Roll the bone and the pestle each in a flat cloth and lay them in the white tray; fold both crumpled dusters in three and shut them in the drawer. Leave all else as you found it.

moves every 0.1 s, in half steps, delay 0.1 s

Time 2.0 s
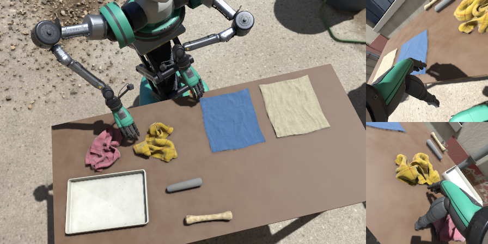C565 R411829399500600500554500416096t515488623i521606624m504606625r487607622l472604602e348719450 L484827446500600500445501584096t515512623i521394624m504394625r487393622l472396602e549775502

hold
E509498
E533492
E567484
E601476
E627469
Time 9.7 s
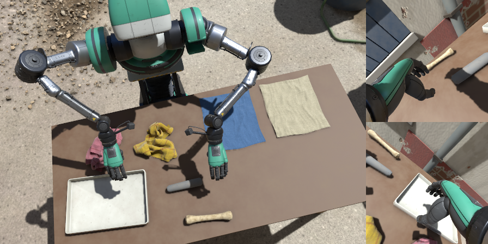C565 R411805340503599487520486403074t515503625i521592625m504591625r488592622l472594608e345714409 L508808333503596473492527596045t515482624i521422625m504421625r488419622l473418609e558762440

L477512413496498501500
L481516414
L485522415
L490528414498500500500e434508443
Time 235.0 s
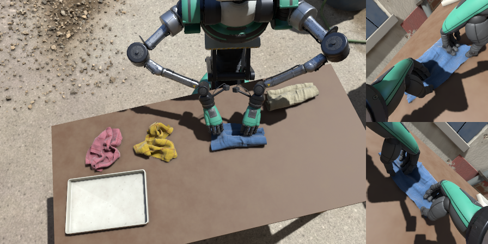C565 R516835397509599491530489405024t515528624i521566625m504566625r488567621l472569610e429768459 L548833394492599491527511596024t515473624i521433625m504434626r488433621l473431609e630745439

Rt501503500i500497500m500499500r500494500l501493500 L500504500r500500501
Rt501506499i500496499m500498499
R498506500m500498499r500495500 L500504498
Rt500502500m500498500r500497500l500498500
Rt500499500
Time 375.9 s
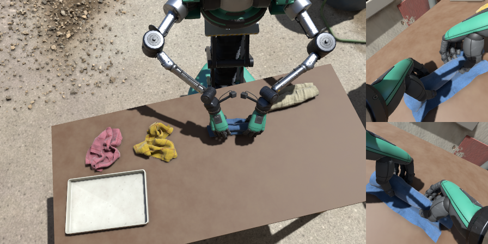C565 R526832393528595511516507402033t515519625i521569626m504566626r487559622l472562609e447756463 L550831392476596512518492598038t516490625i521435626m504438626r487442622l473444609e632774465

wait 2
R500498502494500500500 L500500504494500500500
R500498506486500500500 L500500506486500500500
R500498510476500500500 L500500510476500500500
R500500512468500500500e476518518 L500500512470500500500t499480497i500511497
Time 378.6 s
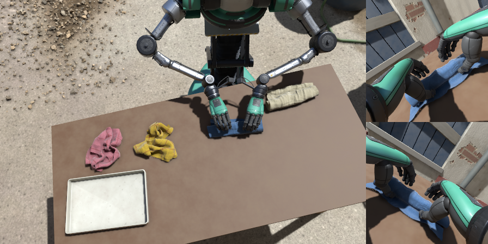C565 R527829398528583451516446418050t515514625i521580625m504579625r488579622l472581610e436775476 L550829397475584451517553583053t515488624i521418626m504422625r488420622l472418610e641788480

R500500492538500502500 L502500492538500500500i500501500e496458468
R500502492540500500500 L500502492540500500500e492456464
R500502492540500500500 L500502492540500498500t500499500
R498504492540500500500 L500504492540500498500
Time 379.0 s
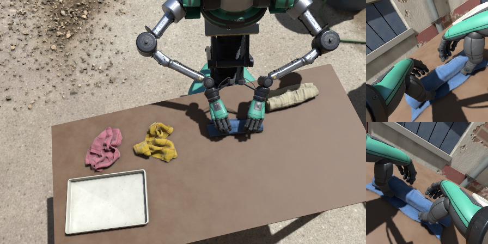C565 R527830398527592473516468407054t515512624i521581625m504581625r488582622l472584610e438766472 L551829396475593473517532593058t515490624i521417625m504417625r487417621l473415610e640781474

R500504492538498500500 L500502492538500500500
R500506494536500502500 L500504492536500500500
R502504494534500502500e530464476 L500504492532500500500
R500502496526500500500 L500502494524500500500
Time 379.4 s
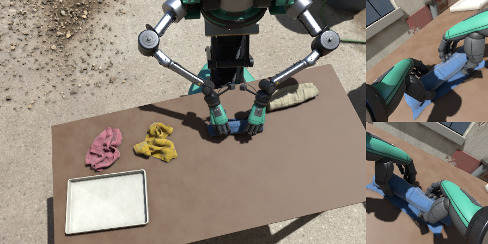C565 R526831397528596498516493402054t515512625i521581625m504581625r488582622l472584610e442759467 L551831395476597499517506598057t515489624i521417625m504417625r487417621l473415610e637776469

R500502498518500500500 L500500498518500500500
R500504502510500500500
hold
L502500500500500500500
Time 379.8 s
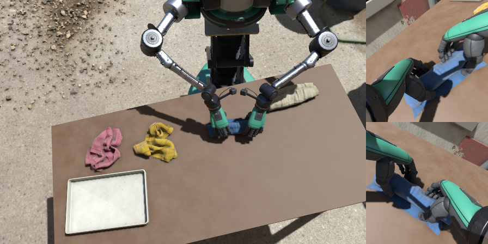C565 R527832397527596511516507402054t515512625i521581625m504581625r488582622l472584610e445755464 L550831395476596512518492598057t515489624i521417625m504417625r487417621l473415610e634774466

hold
hold
Rt500506500i500495500m500495500r500495500l500497500 L500500500t500495500i500505500m500505500r500505500l499503500
hold
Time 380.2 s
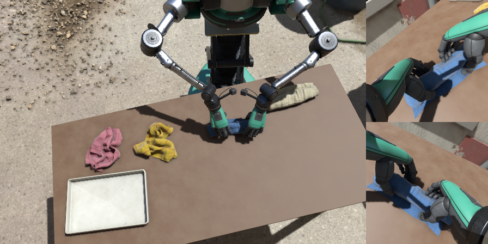C565 R527832397528595511516507402054t515513625i521581625m504581625r488582622l472584610e445755464 L551831395476596512518492598056t515489624i521417625m504417625r487417621l473415610e634774466

Ri500495500m500495500r500495500l500497500 Lt500495500i500505500m500505500r500505500l500503499
Rt500504500i500495500m500495500r500495500l500497500 Lt500496500i500505500m500505500r500505500l500503499
Rt500504500i500495500m500495500r500495500l500497500 L500500500t500496500i500505500m500505500r500505500l500504500
Rt500504500i500495500m500495500r500495500l500497500 Lt500496500i500505500m500505500r500505500l500506500
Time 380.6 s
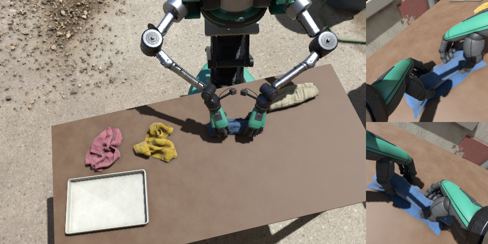C565 R527832397528595511516507402040t515519625i521574625m504574625r488575622l472579610e445755464 L551831395476596512518492598045t515484624i521424625m504424625r487424621l473420609e634774466

Rt500504500i500495500m500495500r500495500l500497500 Lt500496500i500505500m500505500r500505500l500506500
Rt500505500i500495500m500495500r500495500l500497500 Lt500496500i500505500m500505500r500505500l500505500
Ri500494500m500495500r500495500l500497500 Lt500495500i500505500m500505500r500505500l500505500
Rt500503500i500493500m500495500r500495500l500497500 Lt500494500i500506500m500505500r500505500l500505500
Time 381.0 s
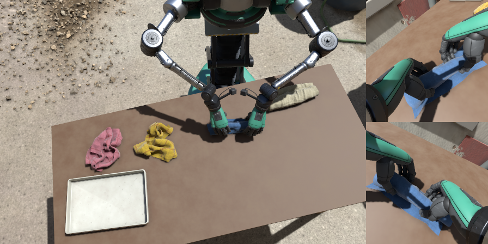C565 R527832397528595511516507402035t515520625i521571626m504569625r488569622l472575610e445755464 L551831395476596512518492598039t515483625i521428626m504430626r487430621l473427609e634774466

Rt500502499i500497499m500494500r500495500l500496500 Lt500499500i500507500m500506500r500505500l500505500
Rm500494499r500495500l500496500 Li500508499m500507499r500505500l500505500
Rm500493499r500495500l500496500 Li500509499m500507499r500505500l500505500
Rt500503500m500493499r500495500l500495500 Li500509499m500507499r500505500l500505500
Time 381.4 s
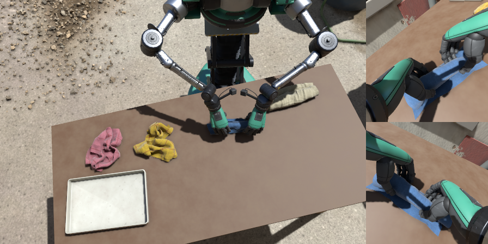C565 R527832397528595511516507402034t515518625i521569625m504565626r488563622l472571610e445755464 L551831395476596512518492598039t515487625i521432626m504433626r487436622l473433609e634774466

Rt500504500m500498499r500499500l500493500 Li500503499m500507499r500505500l500505500
Rt500513498i500496499m500496498l500493500 Lm500507499r500506500l500505500
Rt501521496i500491498m500494497r499500500 Lt500494500m500505499r500506500l500505500
Rt502525494i500489498m500492497 Lt500487499i499508499m500504498r501504499
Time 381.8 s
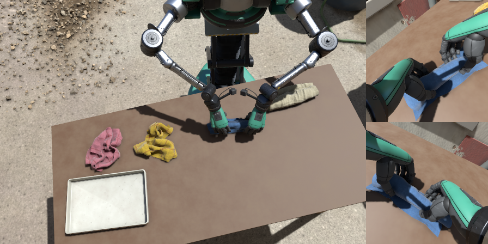C565 R527832397528595511516507402033t515519625i521568625m504565626r488560622l472563610e445755464 L550831395476596512518492598039t516489625i521434626m504437627r487440622l473439609e634774466

Rt502524494i500489497r500499500 Lt500479497i499511498m500506497r501503499
Ri500488497m501491497 Lt500472495i499514496m500507496r501505498
Rt501521495i500489497l500499500 Lt500472495i499515496m500508497l500501500
Rt501514497i500492498m501493497 Lt500475496i500514496
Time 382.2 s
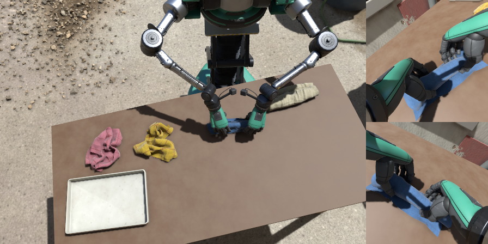C565 R526832397528595511516507402032t515520624i521569626m504566627r488560622l472562610e445755464 L550831395476596512518492598037t516489625i521435626m504437626r487441623l473442609e634774466

Rt501516497i499491498m500492497r500499500 Lt499482498i500510497m500506498r500504498
Rt501518496i499490498m500491497 Lt499484498
Rt501516497i499491498m500492497 Lt499483498i500510498
Rt500512498i500493499m501493498 Lr501503499
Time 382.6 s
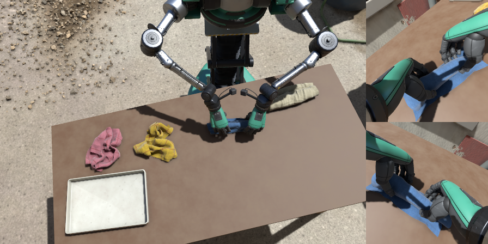C565 R527832397528595511516507402032t515520624i521569626m503566626r488559622l472561610e445755464 L551831395476596512518492598038t516490625i521435626m503438626r487441622l473443609e634774466

hold
Lt499481498i499510497l500501500
Rt500514497 Lt499482498r500502499
Rt501516497i500491498m500492497
Rt501518496i499490497
Rt501516497i499491498
Rt500513498i500493499m500493498
hold
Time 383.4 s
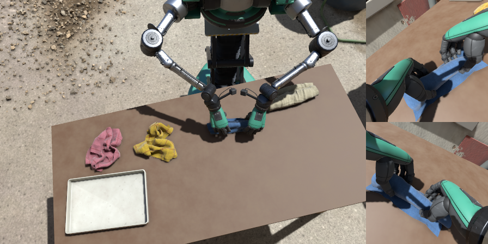C565 R527832397528595511516507402032t515520625i521569626m504565627r488559622l472561610e445755464 L550831395476596512518492598038t516489625i521435626m503438626r487441622l473444609e634774466

Ri500493498
Rt501516497i500492498m501492497l500499500
R500500502494500500500t500514498m501493498r500499500 L500500504494500500500
R500500506486500500500 L500500506486500500500
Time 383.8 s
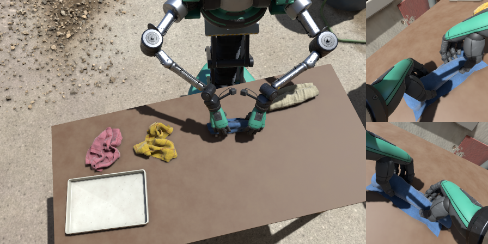C565 R526832397528596511516507402032t515519625i521568626m504565627r488559622l472560610e445755464 L551831395476596512518493598038t516489625i521435626m503438626r487441622l473444609e634774466

R500498510476500500500 L500500510476500500500
R500498512468500500500 L500500512468500500500t500480498i500511497m501506498
R502498514464500498500t501515497e474530522 L500500514464500500500t500478497i500512497
R502498514462500498500t501516497i499491498m500493497e476538524 L500500516462500502500t500476496i500513496m501507497e522522528
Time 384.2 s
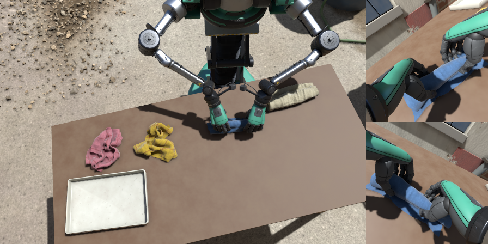C565 R526832398527596494516489402032t515520625i522568626m504564627r488558622l472560610e442758467 L551831396476597494517510598037t516489625i521435626m504438626r487441622l473444609e637776469

R502498514460500500500t501518496i499490498m500492497e480544524 L500500516460500502500t500474496i499514496r501503499e520526530
R502498512460500500500t501520496i499489498e482548526 L500502516460500500500t500472495i499515495m500508497
R502498512460500500500t501522495i500488497m501491497e486548524 L498502514460500500500
R502498512462500498500t502524494i500487496m501490496e490544524 L498502514462500500500t500472495i500516495
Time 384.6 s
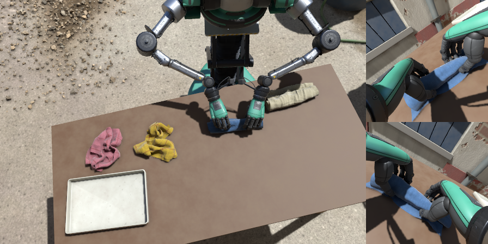C565 R526831400527591468516464408031t515520625i521568626m503564627r488558622l472560610e438766472 L551830398476592468517536592037t517488625i521435626m504438626r488441622l473444609e641781475

R502498510464500500500t502525494i500486496r500499500l501499500e494538520 L498500512466502502500
R502496508470498500500i499486496 L498500510472502502500
R502498506476498500500 L498502508478502500500i499516495m501508497
R502498504484498500500 L498504506484500500500t500471495
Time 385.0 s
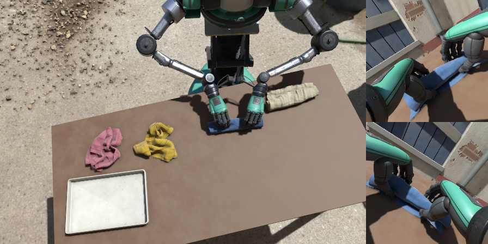C565 R526831401527582449516444419030t515520625i521568626m504564627r488557622l473559610e436774476 L551829400475582449517556581036t517488625i522435626m504438626r488442622l473444609e643787481

R502498502490500500500
hold
Lm500509497
hold
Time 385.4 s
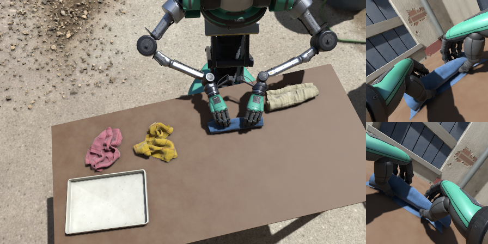C565 R526831402527579444516439422030t515521625i521568626m504564627r488557622l473559610e436777477 L551829400475580445517560578036t517488625i521435626m504438626r488441622l473444609e643789483

hold
R502496498502498500500t502522495i500489497m500493497r500502500l499502500 L496502500t499474496i499513496m501506497r500500499l499498501
R502494498504498500500t501510498i500498499m500503499r500510501l499510501 L498500500502500500500t498485498i500501499m501495499r500491501l498488502
R500492500508500500500t500497499i500509499m500510499r500521500l499516501 L498498500506500500500t498497499i500487499m500485499r500481500l498480501
R500492500510500500500t500491499i500512499m501515499l500519500 L498496500512500500500t498502500i500484499m500487499r500478500l501477499
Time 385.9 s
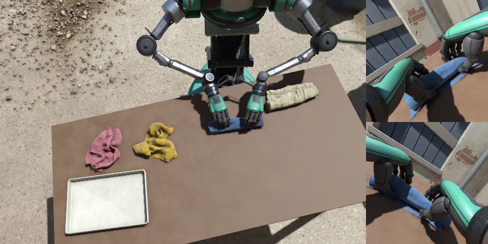C565 R526830402527579446516440421031t515521625i521569626m503564626r488560622l472562610e436776477 L551829400475580445517559579037t517487625i521433627m504436626r488439622l472440610e643789483

R500494498518500502500t500489500i500512500m501514500r500510499l500514499 L498492498518500500500t499505500i500486498m500485499r500485499l501483498
R500496496526500502500i500506500r500507500l501509499 L500496496526500500500i500493499m500491500
R500498494534500502500t500498500r500505500l501504499 L500498492532500500500i500498500m500495500r500498500
R498502492538500500500e506454478 L502500492538500500500r500499500
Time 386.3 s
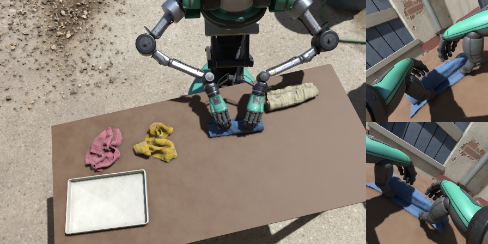C565 R527829402527585455516450415053t515512624i521581625m504580626r488578622l472582610e436773476 L550829400475586455517549585056t515489624i521417625m504418625r488418621l472416609e643786480

R500502490540498500500 L500500492540502500500
R498502490540500500500 L500502492540502500500i500501500e490460466
R500504492540500502500 L500504492540500498500
R498504494538500502500 L502504492538500498500
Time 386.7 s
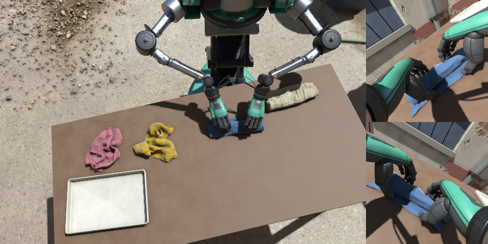C565 R527830401528594480516475405054t515512624i521581625m504581626r488582622l473583609e437764471 L550830399475595480518525595058t515490624i521417625m504417625r488417622l472415609e641779474

R500504494536500500500 L500504492536500500500
R500506494532500500500 L500506494532500500500
R500506496526500500500e522476482 L500504496526500500500
R500506498520500500500i500498501 L500502498518500500500
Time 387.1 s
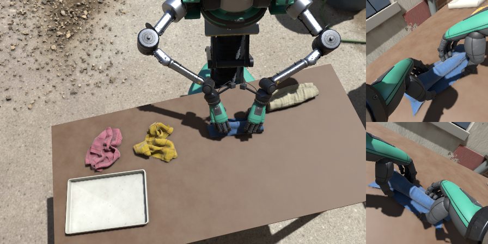C565 R527831400528596503516498401055t515512624i521583625m504581626r488582622l473583609e442757467 L551831399475597504518501598058t515490624i521416625m504417625r488417622l472415609e637775469

L500502500510500500500
hold
Ri500498500
Li500501500
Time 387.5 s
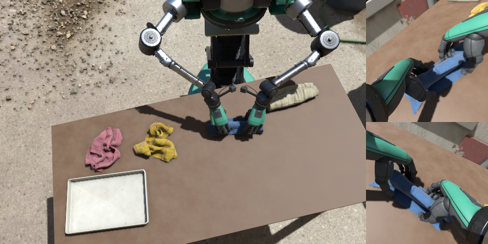C565 R527832400528595511516507402054t515512624i521582626m505581626r488582622l473584609e444755465 L550831399476596512518492598058t515490624i521417625m504417625r488417621l472415609e636774467

Ri500498499 L500502500m500500501
Rt500506501i500495500m499495500r500495500l500495500 Lt500495500i500505500m500505500r500505500l500506500
R500500498i500495500 L502502498i500505500
R500500496i500495500m500495500r500495500l500495500 L502504496t500495500i500505500m500505500r500505500l500506500
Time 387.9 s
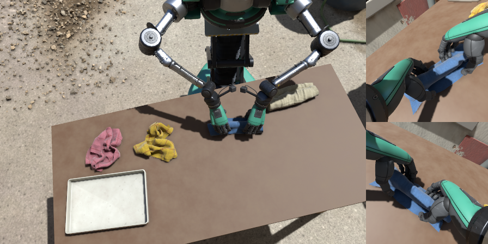C565 R527832400528595511516507402052t515513624i521580625m504580626r488581622l473582609e444755465 L550831399476596512518492598056t515489624i521418625m504418625r488418621l472417609e636774467

R500500496t500504500i500494500m500494500r500495500l500495500 L500502496t500496500i500505500m500505500r500505500l500506500
R500500496t500504500i500494500m500494500r500495500l500495500 L500502496t500496500i500505500r500505500l500506500
R500498496t500505500i500494500m500494500r500495500l500495500 L500502496t500496500i500505500m500504500r500505500l500506500
R500498496t500505500i500493500m500494500r500495500l500495500 Lt500496500i500505500m500504500r500505500l500506500
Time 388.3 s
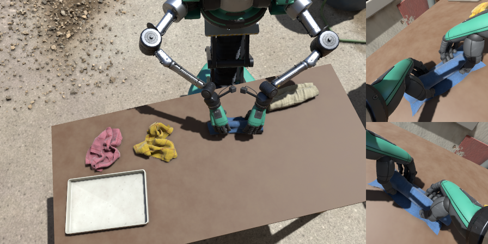C565 R527832399528595511516507402038t515520625i521574626m504572626r488574622l473575609e444755465 L550831398476596512518492598044t515483624i521424625m504424625r488424622l472425609e635774467

Rt500506500i500493500m500494500r500495500l500495500 Lt500496500i500505500m500504501r500505500l500505500
Rt500506500i500493500m500494500r500495500l500495500 Lt500496500i500505500m500504501r500505500l500505500
Rt500507499i500491499m500494499r500495500l500495500 Lt500495500i500506500m500504500r500505500l500505500
Rt501504499i500495499m500494500r500495500l500495500 Lt500494500i500506500m500505500r500505500l500505500
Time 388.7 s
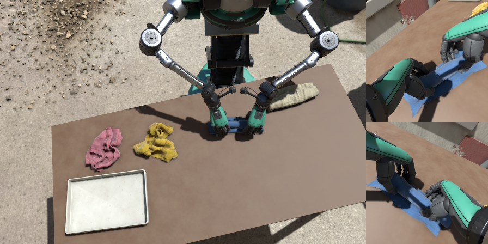C565 R527832399528595511516507402031t514522625i521570627m504565626r488568622l472569609e444755465 L550831397476596512518492598037t515481625i521428626m504429625r488430622l472432609e635774467

Rm500494500r500495500l500495500 Lt500498500i500507500m500505500r500506500l500505500
Rm500494500r500495500l500495500 Li500508499m500505500r500506500l500505500
Rm500493499r500495500l500495500 Li500509499m500506499r500506499l500505500
Rm500492499r500494500l500495500 Li500504499m500506499r500507499l501505500
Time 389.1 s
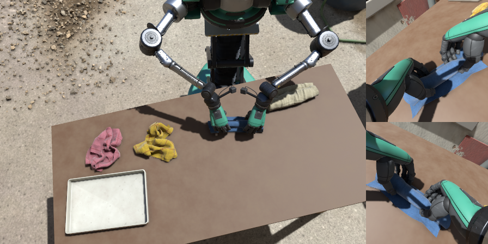C565 R527832399528595511516507402028t515521625i521568626m504561627r488561622l472562609e444755465 L550831397476596512518492598037t516484625i521431626m504432626r488434622l472438609e635774467

R500500500m500492498r500494500l500495500 Lm500506500r500507499l501506500
Rt500506499i500496499m501496498r500497500l500497500 Ll500506500
Rt501514497i500493498m501495497r500498500 Lt499493499m500506499r500507499l500506500
R502500502498500500500t501515497i499492498m501495497 L500502502498500500500t499491499i500502500m500502499r500503499l500504500
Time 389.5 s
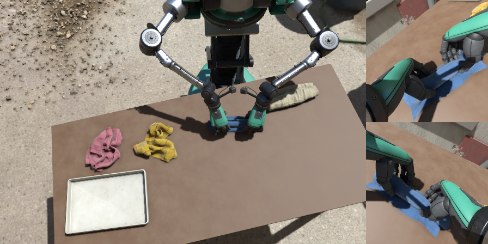C565 R526832399528595511516507402026t515521625i521567626m503558627r488555622l472557609e444755465 L550831397476596512518492598037t516487625i521434626m504436626r487439622l472443610e635774467

R502500504492500500500 L500502502492498500500t500482498i500506499m500503499l501495499
R502500506484500500500t501514497 L502500506484498500500t500474496i499509498m500505498
R500498508474500500500t501516497i500491498m500494498 L502500508474500500500t501470494i499511496m500506497
R500500512468500500500t501518496i500490498 L500502510466500500500m500507497r501503500l500499500e522512524
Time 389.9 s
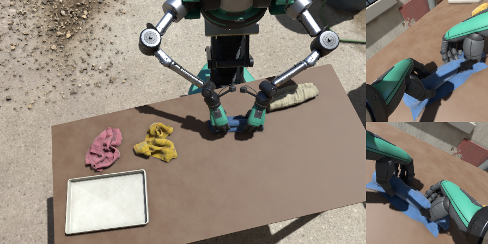C565 R526832399528596506516501401024t515523625i521567626m504557626r488554622l472556609e443756466 L551831398476597507517497598036t516487625i521435626m504437626r487440622l472442609e636774468

R500500512462500500500t502520495i500488497m501494498l500499500 L500500512462500502500i500513496e522518526
R502498512460500500500t502521494i499484496m501495498r500499500 L498500512460500502500e520526530
R502500512460500498500t503522493i499483495l500498500 L498502512460500502500e516534530
R502498512460500498500i499482495m500496498 L498502512460500500500r500505498
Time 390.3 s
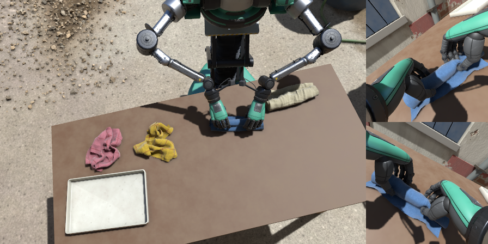C565 R526831400527595482516477404018t514527624i521569627m504552624r488554622l472556609e438763470 L551830399476595483517522596035t517485625i521434626m504436626r487439623l472441609e641778473

R502500512462500500500t503522494r500499500 L498502512460500500500
R502498512464500500500e494536518 L498502512462500502500
R502496510466500498500t503516496i500484496m500500501r500499500e498530514 L498500510466502502500i499513496
R502500508472498500500t503508498i500488497r500498500l500499500 L498500508472502502500
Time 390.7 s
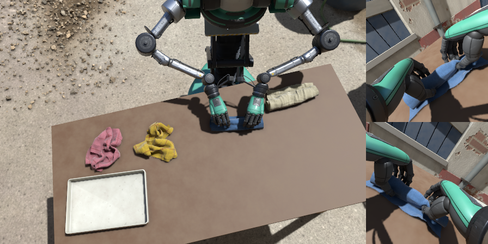C565 R526831402527587458516453413010t513533623i521567626m504548623r488553622l472554609e436771475 L551830400476588458517546587035t518485625i521433626m504436626r487440622l472441609e643785479

R502504504480498500500t502501500i500495499m500500501l500498500 L496500506478502500500
R500504502488500500500r500498500 L496498504486500500500
R500504500494500500500
Rt501502500i500496500l501499500
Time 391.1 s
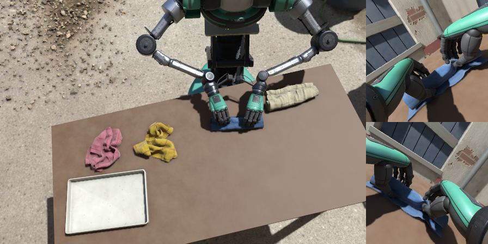C565 R527830403528579445516440422003t515536623i521559625m504549624r488551622l472553609e435775477 L551830401476580445517559579035t518485625i521433626m504436626r487440622l472441609e643789482

L498500500498502502500
Ri500496499m500499500r500499500
Rt501504499i500495498r500498500l500498500
hold
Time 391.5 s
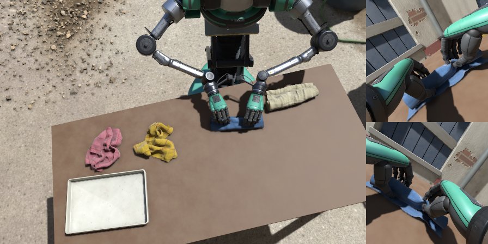C565 R527830403528578444516439422003t515536623i521558625m504548624r488550622l473552609e435775477 L551830401475579444517560578035t518485625i520433626m504436626r487440622l472441609e643789483

Rt501503499i500497499m500500501r500501500l499500500 L498500500500500500500t499474495i500512497m501507498r501503499l500499500
R500506496502502502500t500493501i500507501m499512503r499512502l496511503 L498498500t498484498i500502499m500497500r500493500l499491502
Rt500479502i500521501m499528503r499530502l498525503 L498496500t497500500i500487500m500483500r500480500l498478502
R500502496t500472501i500525500m500537501r499531500l502533500 L498494500t497510500i500482500m500479500r500475500l500473499
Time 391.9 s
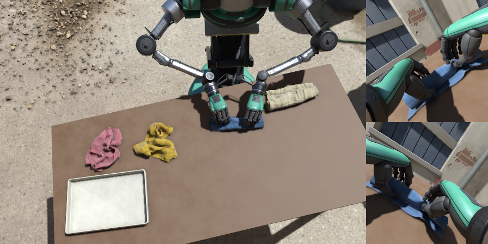C565 R527830403527578444516439422005t515535623i521560625m504550625r487552623l471553610e435775477 L551830401475580445517560578035t518484625i521432626m504435626r487439622l472438610e643789483

R500496498504500500500t500477500i500520500m500526499r501527498l504525497 L500492500502500500500t499514499i501481499m500483499r501482500l499481498
R500494500506500500500t500488499i500511499m501514498r501514498l502514497 L500492500504500500500t500510499i500489499m500490499r501489499l502490498
R498494500508500500500l501506498 L500494500506500500500t500507499i500496499r500495499
R498496498510500500500 L500496498510500500500t500504500
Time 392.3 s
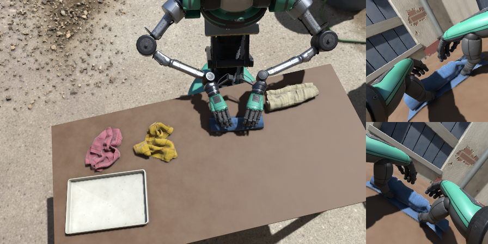C565 R527830402527580446516441421063t515507624i521586626m504586626r487587622l473585611e436775477 L550828401475580446517559579065t515493624i521412625m504414625r488414622l471411609e643789482

R500496498516500502500l500504499 L502496498516500500500t500501500
R500498496524500502500 L502496496524500500500
R500498496530500500500 L500498494530500500500l500499500e498466474
R500500494534500500500 L500500492534500500500t500499500
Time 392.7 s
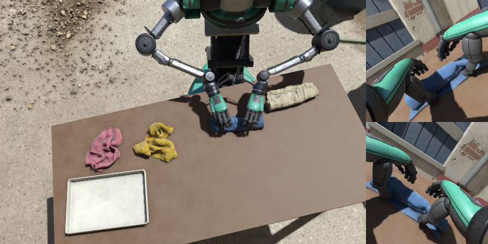C565 R527829402526585455516450415066t515506624i521587625m504588625r487588622l473589609e436772475 L551828401475586455517550585069t515496624i521411625m504412625r487411622l472410609e643786481

R500502492536500500500 L500500492536500498500
R500502490538500500500 L500502492538500498500
R500504492538500500500e516454476 L500502492538500500500
R500504492538500500500 L500504490538500500500
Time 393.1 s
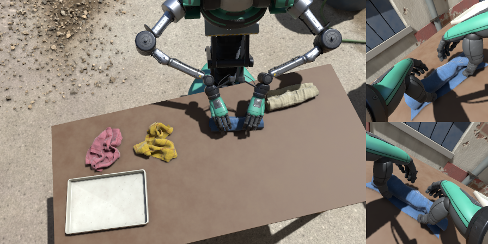C565 R527830401527594477516472405066t515506624i521587625m504588625r487588622l473590609e437765472 L551829400476594477517528594068t515495624i521411625m504412625r487411622l472409609e642779475

R498504492536502502500 L502504490536500500500
R500504492532500500500 L500504492532500500500
R500506494528500500500 L500506494528500500500
R500504496522500500500 L498504496522500500500
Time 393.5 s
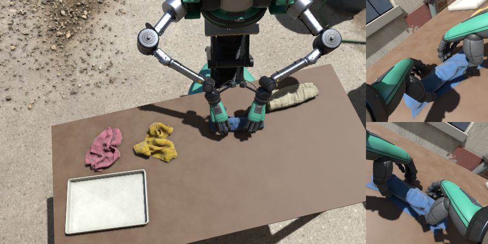C565 R527831401527596501515496401066t515506624i521588625m504588625r487588622l473590609e441757467 L551830399476597501517504598068t515495624i521411625m504412625r487411622l472409609e638775470

R500502500516500500500 L500502498516500500500
hold
hold
hold
